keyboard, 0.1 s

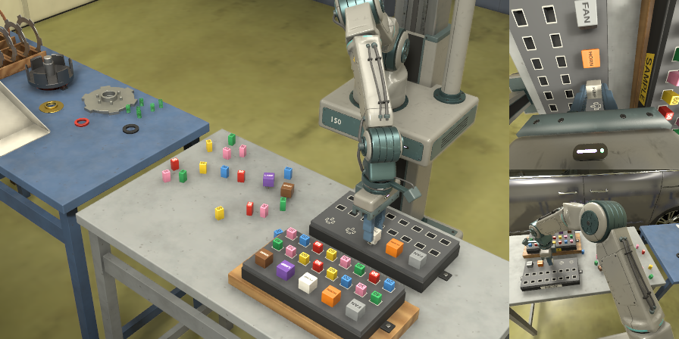R 258 1038 1273, 1 100 -1, -65 0 -76, 26. Camera 1107, 0 57 82, 100 0 0

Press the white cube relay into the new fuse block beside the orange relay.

> d1 f4 x10
